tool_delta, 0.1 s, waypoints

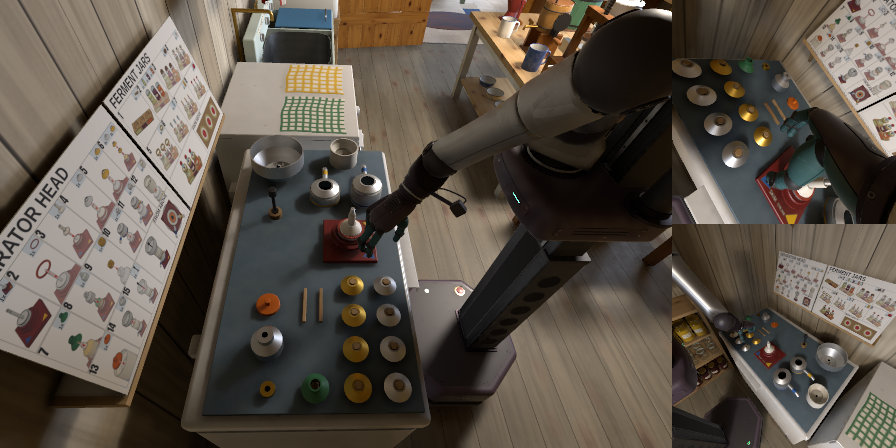R 135 644 480, -3 100 1, -87 -2 -49, 68, tips 15 5 124, 24 88 125, 6 88 125, -10 40 66, -21 39 59. Base. Camera 801, 3 77 64, 100 -4 0

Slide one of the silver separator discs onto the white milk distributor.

R541496581500499500499t500500500i500499500m500500500r500500499l499500500 B500499500
